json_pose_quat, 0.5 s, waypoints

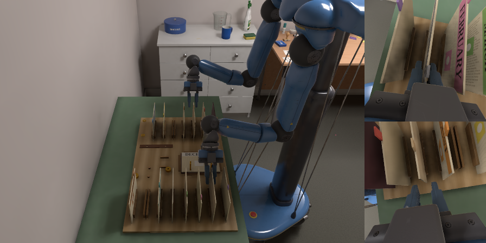R 448 -104 100, 1 53 -85, 100 0 1, 26. L 399 395 83, 1 64 -77, 100 0 1, 16. Base. Camera 525 1143 973, -1 -79 -62, -100 2 0
{"right": {"position": [0.448, -0.104, 0.100], "rotation": [0.190, -0.679, -0.680, -0.199], "gripper": 0.026}, "left": {"position": [0.399, 0.395, 0.083], "rotation": [0.239, -0.663, -0.666, -0.244], "gripper": 0.016}, "base": [0.000, 0.000, 0.000]}

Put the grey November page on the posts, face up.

{"left": {"position": [0.400, 0.396, 0.098], "rotation": [0.240, -0.664, -0.665, -0.245], "gripper": 0.000}}
